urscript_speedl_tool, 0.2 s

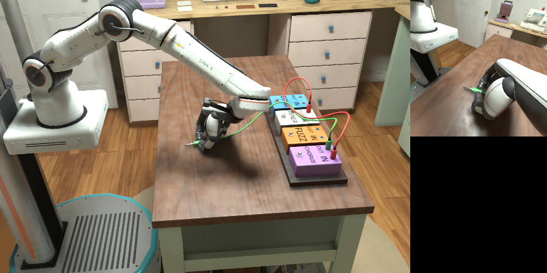R -42 743 1031, -41 91 -9, -22 0 97, 0, tips 25 51 154, 26 79 156, 9 63 90, -14 60 81, -31 59 73. Camera 1605, -2 57 82, 100 3 0

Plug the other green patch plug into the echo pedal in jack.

speedl(in_tool([0.010, 0.012, -0.115, -0.01, -0.10, 0.00]), a=5)
rq_move(255)
set_thumb([-0.003, -0.021, 0.015])
set_index([-0.007, 0.020, 0.017])
set_middle([0.000, 0.004, -0.013])
set_ring([0.001, 0.006, -0.010])
set_little([-0.003, 0.006, -0.003])
